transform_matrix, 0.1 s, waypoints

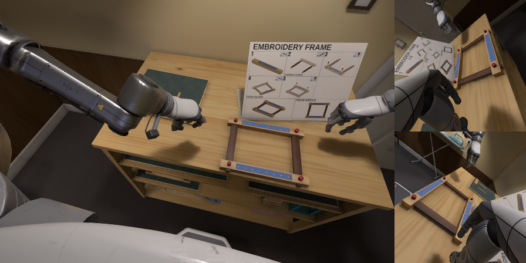R 592 -365 109, 0 4 -100, 0 100 4, 17, tips 15 28 134, 17 74 135, 7 47 80, -11 43 71. L 475 130 129, 18 10 -98, -48 88 0, 15, tips 16 -28 122, 18 -73 124, 7 -47 80, -11 -44 71. Base. Head 13 55. Camera 126 15 632, 56 13 -82, 23 -97 0
right matrix: -1.000 0.003 0.001 0.592 0.003 0.999 0.038 -0.365 -0.001 0.038 -0.999 0.109; gripper: 0.017; thumb: 0.015 0.028 0.134; index: 0.017 0.074 0.135; middle: 0.007 0.047 0.080; ring: -0.011 0.043 0.071
left matrix: -0.860 -0.478 0.181 0.475 -0.467 0.878 0.101 0.130 -0.207 0.002 -0.978 0.129; gripper: 0.015; thumb: 0.016 -0.028 0.122; index: 0.018 -0.073 0.124; middle: 0.007 -0.047 0.080; ring: -0.011 -0.044 0.071
base: 0.000 0.000 0.000
head: 0.229 0.960

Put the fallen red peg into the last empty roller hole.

done
